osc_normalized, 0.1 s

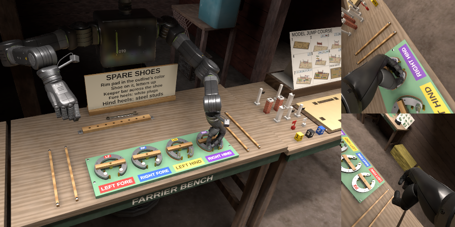R 524 -357 301, 0 1 -100, 94 35 0, 10, tips 17 29 106, 17 65 108, 7 43 74, -10 40 66, -22 39 59. L 580 219 57, 1 -38 -93, 5 -93 38, 7, tips 15 -34 124, 24 -56 126, 6 -56 125, -10 -40 63, -21 -40 57. Base. Camera 1368 -402 920, -72 37 -59, 40 91 7

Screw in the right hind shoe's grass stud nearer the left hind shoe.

[0.000, 0.000, 0.000, 0.000, 0.000, 0.000, 0.80, 0.000, 0.000, 0.000, 0.000, 0.000, 0.000, 0.000, 0.000, 0.000, 0.000, 0.000, 0.000, 0.000, 0.000, 0.000, 0.002, 0.001, -0.001, 0.000, 0.003, -0.338, 1.00, 0.000, 0.000, 0.000, 0.000, 0.000, 0.000, 0.000, 0.000, 0.000, 0.000, 0.000, 0.000, -0.003, -0.001, -0.010, 0.000, 0.000, 0.000]
